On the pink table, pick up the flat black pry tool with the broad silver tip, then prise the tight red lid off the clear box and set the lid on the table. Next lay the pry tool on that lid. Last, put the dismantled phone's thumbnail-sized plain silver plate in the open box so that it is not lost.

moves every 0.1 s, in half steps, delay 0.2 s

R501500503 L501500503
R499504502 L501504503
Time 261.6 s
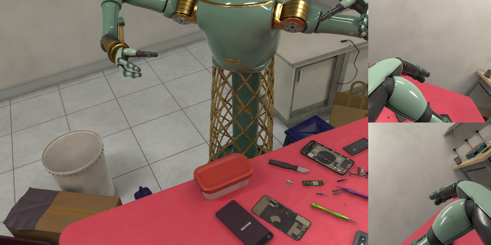C540 R463608443593504462463492408080t513490603i518589604m503590605e436590531 L581589433424531443440499580081t513510603i518411604m503411605e629622487

R498518504e500518496 L498518504e500516500
R500534504e499536497 L498534504e500534500
R501546503e500544496 L499546502e499544502
R499546502e501544494 L499546502e501546503
R499546502e500544496 L501544503e499544502
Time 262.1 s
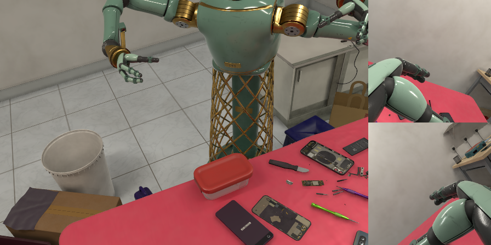C540 R463613443593504462463492408080t513490603i518589604m503590605e436594531 L581594433424531443440499580081t513510603i518411604m503411605e629626487

R501540503e500540496 L501540503e500540500
R500534504e501536498 L501534503e501534498
R498524504e504530500 L498524504e500524491
hold
hold
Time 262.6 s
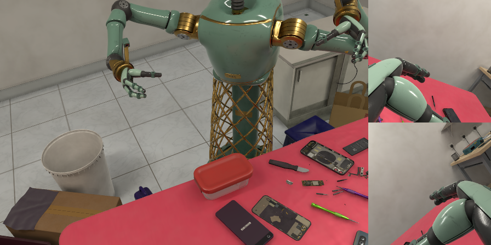C540 R463625443593504462463492408080t513490603i518589604m503590605e436605531 L581606433424531443440499580081t513510603i518411604m503411605e629638488

L501500503
hold
R501500503
L496504498501500498500
L487514485502502494500
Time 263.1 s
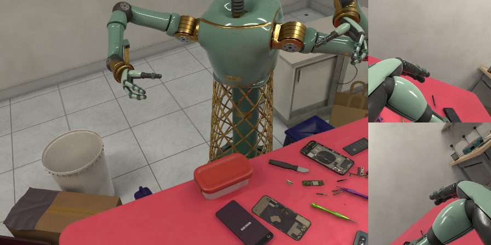C540 R463625443593504462463492408080t513490603i518589604m503590605e436607531 L581606433424531443440499580081t513510603i518411604m503411605e629639487

L471526472507504490500
L453538462509506484500
L437546459511508481500
L426552464513508480500
L421554470513508480500
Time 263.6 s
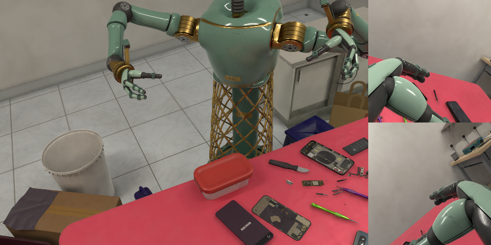C540 R463625443592504462463492408080t513490603i518589604m503590605e436607531 L573614426426542448442500582081t513510603i518411604m503411605e629636485

L423554477513508480500
L426558479513510480500
L429560478512510477500
L431564479514510478500
L432568481514508478500
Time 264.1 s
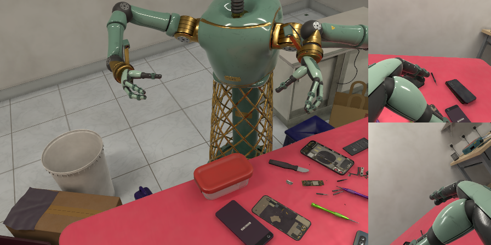C540 R463625443592504462463492408080t513490603i518589604m503590605e436607531 L552630418433563461449500586081t513510603i518411604m503411605e622621472

L434570486514508478500
L435572494514510478500
L438574497514510478500e423498451
L440576502514510478500
L441578505514508478500
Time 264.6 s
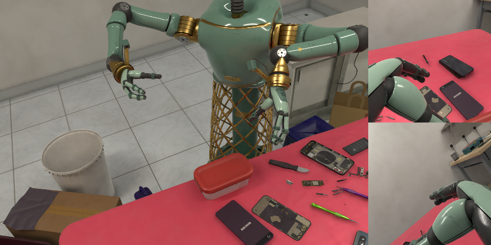C540 R463625443592504462462492408080t513490603i518589604m503590605e436607531 L534650414446581476457498590081t513510603i518411604m503411605e605612457

L443576506513508480500
L447570505512508481500
L459556504509508484500
L472538503507506490500
L489518504
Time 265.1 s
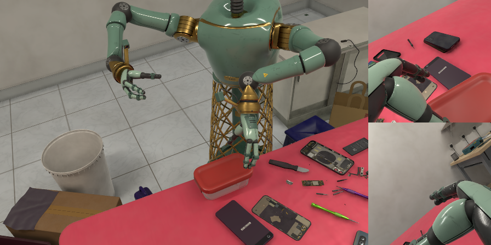C540 R463625443592504462463492408080t513490603i518589604m503590605e436607532 L519671415463592491463494593081t513510603i518411604m503411605e582615448

hold
L504500502500500500500
hold
hold
hold
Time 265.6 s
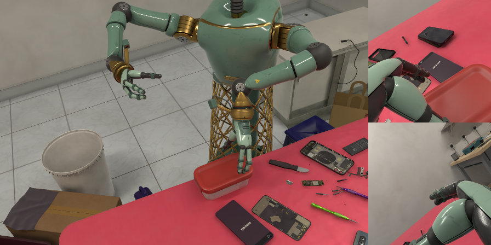C540 R463625443593504462463492408080t513490603i518589604m503590605e436607532 L516675415466594494465493593081t513510603i518411604m503411605e576616447

hold
hold
L506498502
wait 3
L501500503i500499500
Lt500504499i500495498m500498499
Lt499511495i500488494m500491496
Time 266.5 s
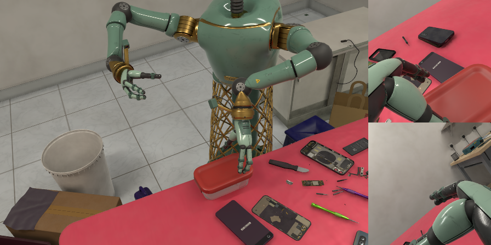C540 R463625443593504462463492408080t513490603i518589604m503590605e436607532 L516675415466594494465493593081t513510603i518411604m503411605e577616447

Lt500516490i500483489m500486491
Lt500516488i500484488m500485489
Lt499511491
Li500493493m500492494
Lt500502497i500497496
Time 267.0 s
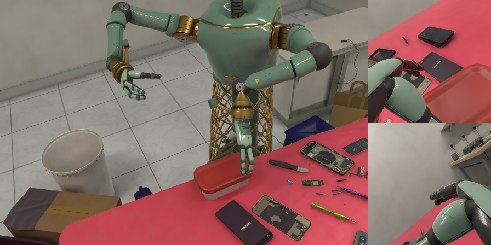C540 R463625443593504462463492408080t513490603i518589604m503590605e436607532 L516675415466594494465493593081t512528593i518394595m503396596e577616447

Lm500497498
L500506500t501497503i500507505m500505504
L487522499t501495505m500505504
L476538496i500504504m500505504e466532494
L472548494500498500500i500504503m500505504
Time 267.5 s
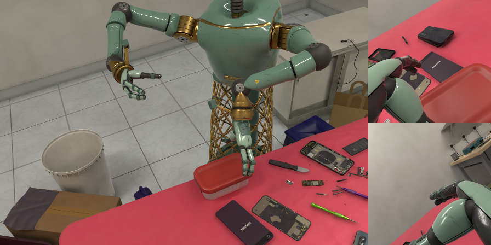C540 R463625443593504462463492408080t513490603i518589604m503590605e436607532 L516676415466594494464493593081t512529591i518393592m503392594e576617447

L476552496i500504503m500505503
L484544497t500498501m500503502
L491532500t500497502
L497516501
Lt500497501i500504502m500502501
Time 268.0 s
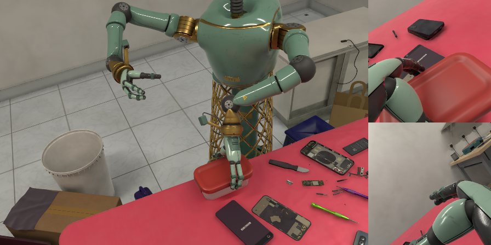C540 R463625443592504462463492408080t513490603i518589604m503590605e436607532 L509689413466594494464493593081t513525595i518399597m503399598e567625446

Lt500497501i500505502m500503501
Lt500502499i500499500m500499500
Lt499498502i500502502m500504503
Li500498499
Lt500500499m500505503
Lm500505503
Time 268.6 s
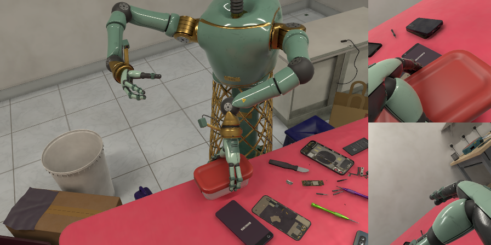C540 R463625443593504462463492408080t513490603i518589604m503590605e436607532 L508690413466594494464493593081t513523596i518401599m503400600e566626446

Lm500505503
Lt500503499m500505503
Lm500505501
Lm500506500
Lt500499500m500501500
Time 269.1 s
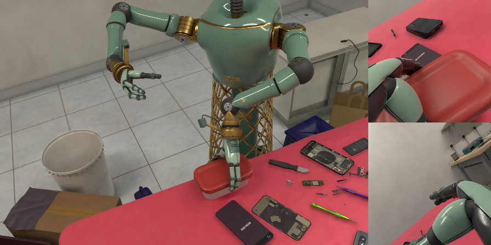C540 R463625443593504462463492408080t513490603i518589604m503590605e436607532 L508690413466594494464493593081t513520597i518400598m503409605e566626446

Lt500493504i500504502m500501501
Lt500488505i500507503m500503501
Lt500486505i500509503m500506501
Lm500507501
Lt500490504i500507503m500509501
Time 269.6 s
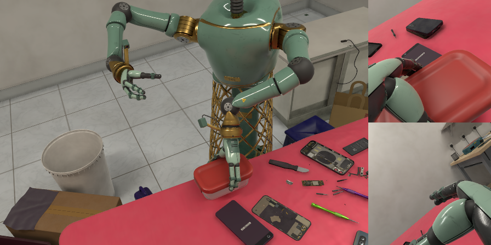C540 R463625443593504462463492408080t513490603i518589604m503590605e436607532 L508690413466594494464493593081t513518599i518403599m503411605e566626446

Lt499492503m500510501
hold
Li499507503m500508501
hold
L502498501
L502486501
L502470501498502499500t498493502i500509504m501510501
